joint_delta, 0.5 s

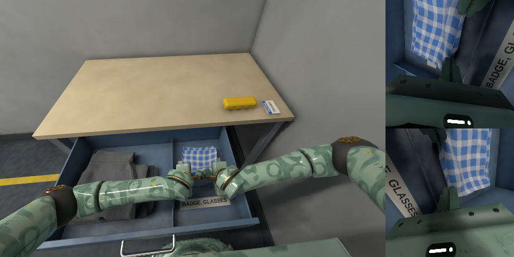R joints 65 36 -108 117 41 -86 36, 396 -119 673, 44 7 -90, 90 -1 44, 3. L joints 49 18 -89 104 40 -92 26, 402 -13 674, 43 -17 -88, -90 1 -44, 3. Torso joints 254. Base. Head -6 52. Camera 177 -8 1281, 62 -6 -78, -10 -100 0

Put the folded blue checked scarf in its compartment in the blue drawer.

R498499501499505492504513 L497502497501491503502513 B500500500
